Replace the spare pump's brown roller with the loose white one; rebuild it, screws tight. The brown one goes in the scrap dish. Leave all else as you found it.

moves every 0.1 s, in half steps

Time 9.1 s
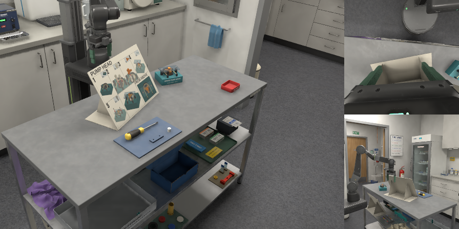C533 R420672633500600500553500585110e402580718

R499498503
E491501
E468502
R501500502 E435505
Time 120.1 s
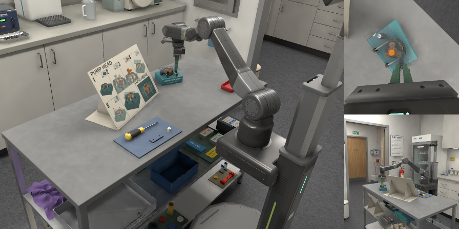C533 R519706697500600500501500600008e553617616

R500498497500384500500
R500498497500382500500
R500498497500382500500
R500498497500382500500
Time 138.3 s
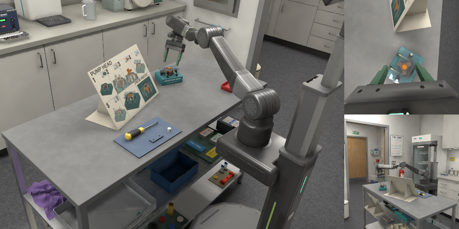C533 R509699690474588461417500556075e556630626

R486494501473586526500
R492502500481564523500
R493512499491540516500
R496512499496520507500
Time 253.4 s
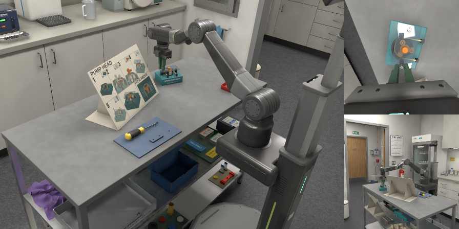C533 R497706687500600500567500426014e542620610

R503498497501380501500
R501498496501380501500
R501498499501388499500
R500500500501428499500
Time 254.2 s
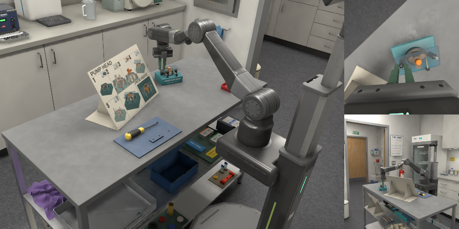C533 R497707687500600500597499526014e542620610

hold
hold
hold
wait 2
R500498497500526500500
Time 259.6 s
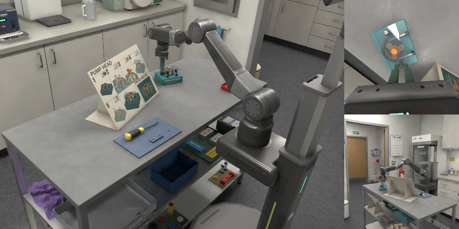C533 R497707686500600500528500404014e542620610

R500498497500380500500
R501498499500380500500
R501498499500380500500
R501498499500380500500
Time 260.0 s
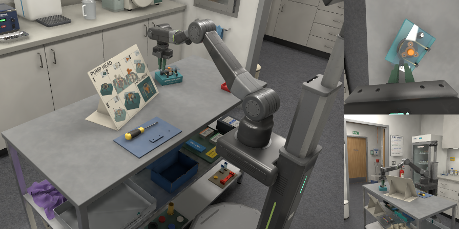C533 R497707686500600500593500462014e542620610

R501498499500380500500
R501498499501406501486
R501498499501454501500
R501498499500488500500
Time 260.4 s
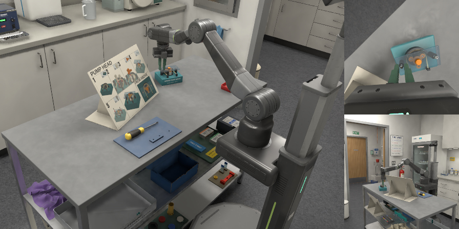C533 R497707687500600500597500525014e542620610

hold
hold
hold
R501500499500526500500
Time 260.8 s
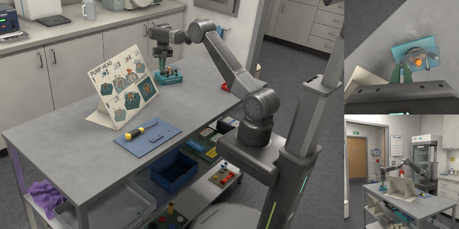C533 R497707687500600500597500524008e542620610

R501500499500574500500
R501500499500608500500
R501500499500620500500
R501500499500620500500
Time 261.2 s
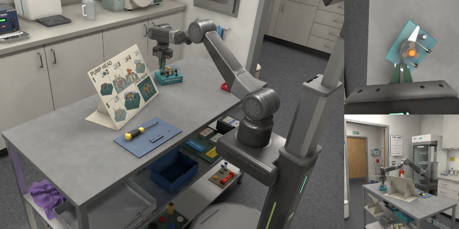C533 R497707687500600500586500448008e542620610

R501500499500620500500
R501500499500620500500
R501500499500620500500
R501500499500620500500
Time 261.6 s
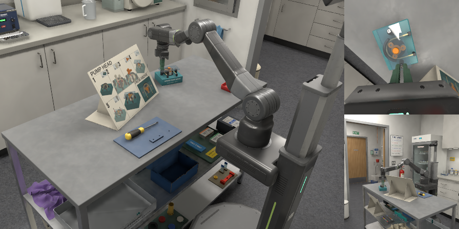C533 R497707687500600500514500401008e542620610

R501500499500620500500
R501500499500620500500
R501500499500620500500
R501500499500620500500
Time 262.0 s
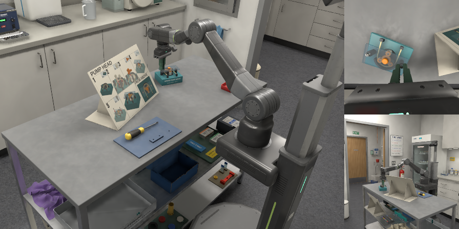C533 R497707687500600500440500420008e542620610

R500500497500620500500
R500500497499622501500
R501500499499620501500
R501500499500620500500
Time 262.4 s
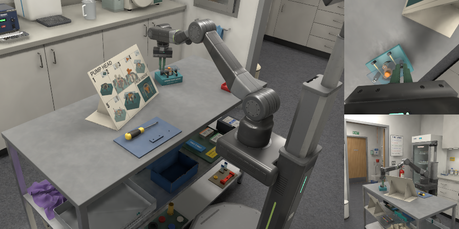C533 R497707687500600500400500508008e542620610

R501500499500620500500
R501500499501620501500
R501500499501620501500
R501500499500620500500
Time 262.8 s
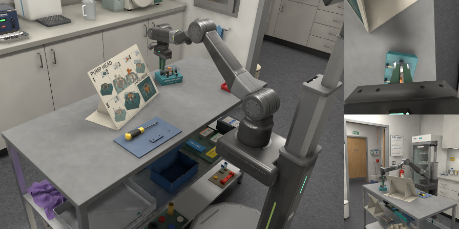C533 R497707687500600500444500583008e542620610

R501500499500620500500
R501500499500622500500
R501500499501622501500
R501500499501594501500
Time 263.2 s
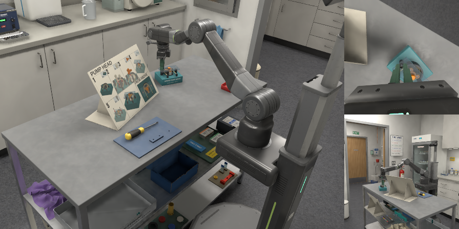C533 R497707687500600500528500596008e542620610

R500500497500546500500
hold
hold
R501500499501500501512
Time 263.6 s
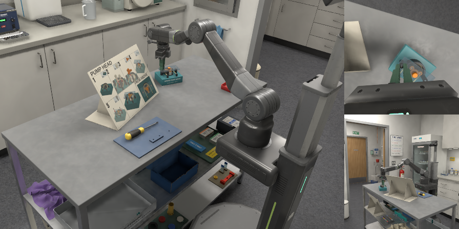C533 R497707687500600500539500592007e542620610

hold
hold
hold
R500498497
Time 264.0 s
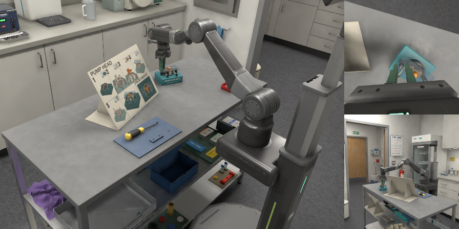C533 R497707687500600501539499592019e542619610

R500488497
R500476492500494500535
R500472470500474500500
R499476442500448503500
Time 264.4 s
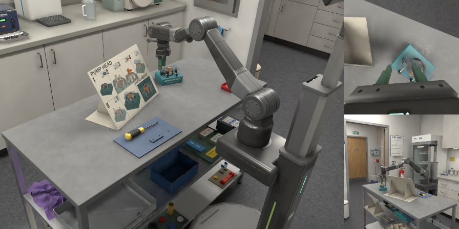C533 R497703683500600501526500597054e543616608

R500482415500424506500
R501490397500406506500
R500494391499400504500
R503494391499398504500
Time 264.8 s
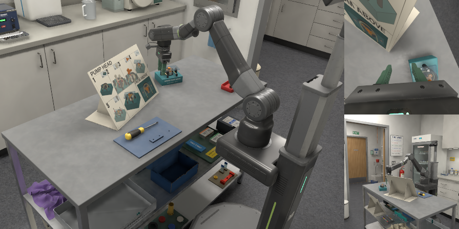C533 R497701661496600499459499591054e546601596

R503494391496398504500
R503494391494398503500
R502494392493400504500
R500496391490400505500
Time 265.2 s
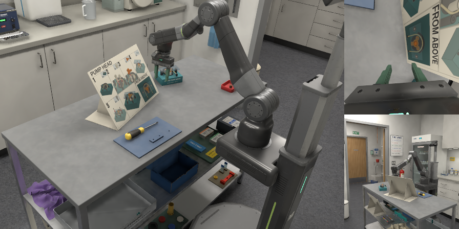C533 R497700641496600493411499546054e549591584

R499496390487400502500
R496496390484400499500
R492496391483400498500
R488496390481400494500
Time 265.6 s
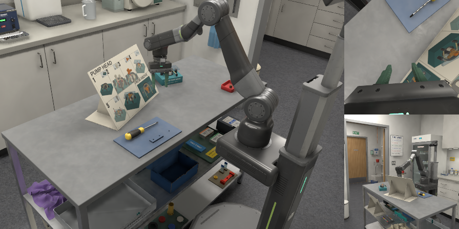C533 R496700617505598483404500474054e547587574

R485496390483400489500
R482498390483402486500
R479498390484402482500
R478500392487404479500
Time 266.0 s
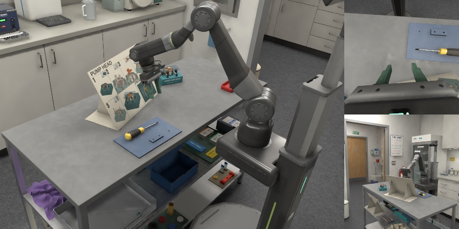C533 R491699591532593484455501411054e538589563

R474502393491408475500
R468508396495414473500
R461512398499418469500
R458516401503424467500
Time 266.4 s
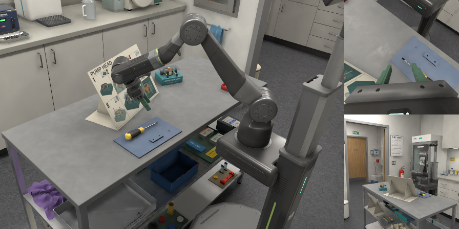C533 R485701571552585506510501401054e526597545

R453520401509430467500
R448522403514434467500
R447526401520436467500
R450528407520440470500
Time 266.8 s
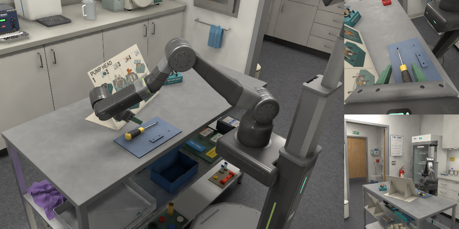C533 R471707547559565548563501422054e514614522

R464530433516456480500
R480530465510476490500
R495518490506490497500
R501506499
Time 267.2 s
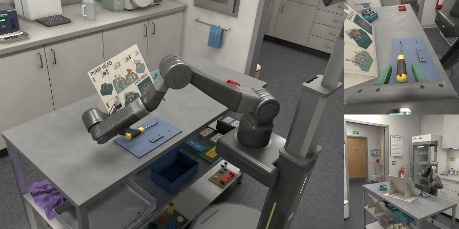C533 R467712540554557562575500434054e510625511

hold
hold
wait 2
R501498501
R502498504
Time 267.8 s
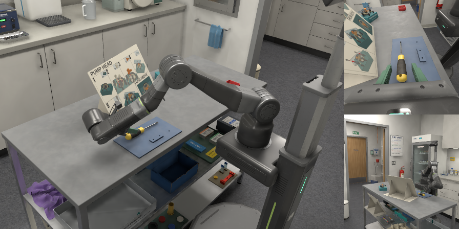C533 R467712540554557562575501434054e511625511

hold
hold
hold
R509510508499502499500
R515522516
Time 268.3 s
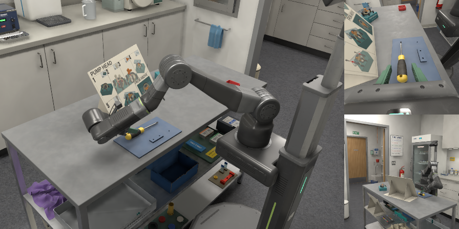C533 R467712540554557561575500433054e510625511

R513526515
R509524508
R510526507
R509528508
